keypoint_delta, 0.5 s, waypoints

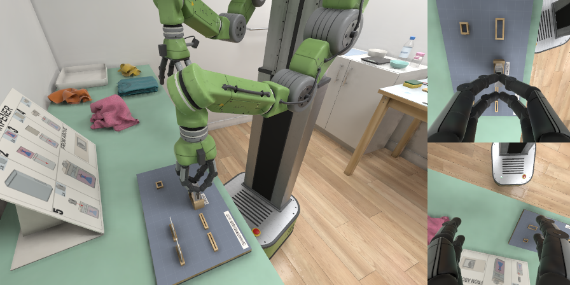R -117 269 694, 0 100 0, 69 0 -73, 126, tips 18 -74 147, 18 74 147, -18 74 147, -18 -74 147. L -40 406 381, 0 100 1, 92 0 39, 0, tips 18 6 147, 18 -7 147, -18 -5 147, -18 8 147. Base. Camera 512, 1 59 81, 100 -1 0

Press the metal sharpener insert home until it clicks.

R500500500 L531435478545500517456501479t500527500i500474499m500473499r500525500 B500500500
